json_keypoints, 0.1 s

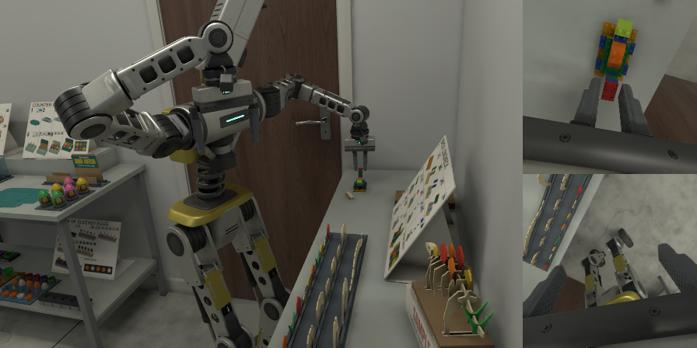R 340 -259 418, 0 0 -100, -41 -91 0, 110. L 217 549 76, 0 0 -100, -92 -40 0, 23. Base. Camera 950 -854 651, -62 70 -34, 77 63 -10
{"right": {"points": [339.8, -258.8, 538.0, 366.8, -199.9, 417.9, 313.3, -318.4, 418.1]}, "left": {"points": [217.1, 548.3, 195.8, 197.5, 539.9, 75.7, 237.2, 557.2, 75.8]}, "base": [0.0, 0.0, 0.000]}

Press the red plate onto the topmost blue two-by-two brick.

{"right": {"points": [339.8, -258.7, 538.0, 366.7, -199.8, 417.9, 313.2, -318.3, 418.1]}, "left": {"points": [216.8, 548.4, 195.7, 194.5, 538.6, 75.6, 240.1, 558.5, 75.8]}}
